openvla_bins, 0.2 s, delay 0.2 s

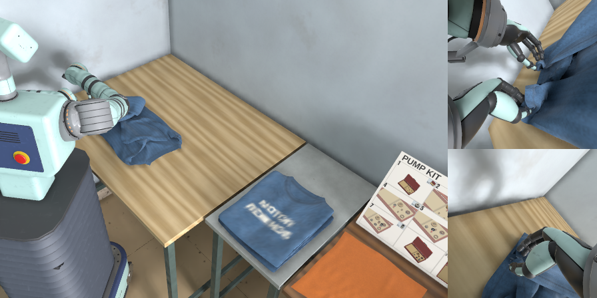R -584 -232 1838, -15 73 66, 56 -49 67, 25, tips 13 20 104, 17 58 105, 3 58 105. L -647 -161 1771, -8 62 78, 22 78 -59, 0, tips 14 -34 103, 18 -46 105, 4 -46 104. Base. Camera 1174, 5 -72 -69

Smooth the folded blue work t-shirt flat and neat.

127 114 124 128 128 128 76 128 128 128 128 128 128 128 128 128 128 128 128 128 128 128 0 128 128 128 128 128 128 128 128 128 128 128 128
